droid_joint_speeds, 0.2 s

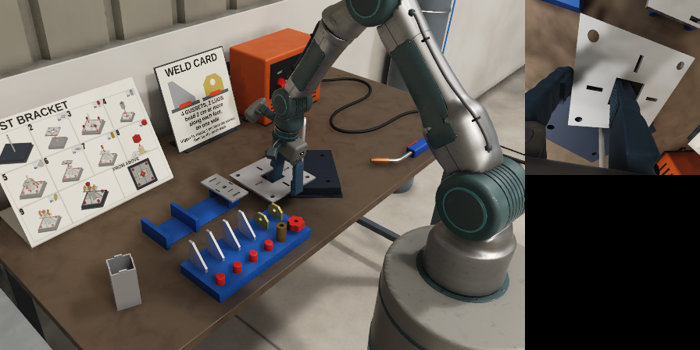R joints -9 38 110 2 23 83, 574 91 862, 15 4 -99, 96 24 15, 59. Torso joints 187. Base. Camera -409 708 1640, 72 -42 -55, -49 -87 1

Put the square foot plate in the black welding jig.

[0.00, 0.00, 0.01, 0.00, -0.01, 0.00, 0.45, 0.000, 0.000, 0.000, 0.00]
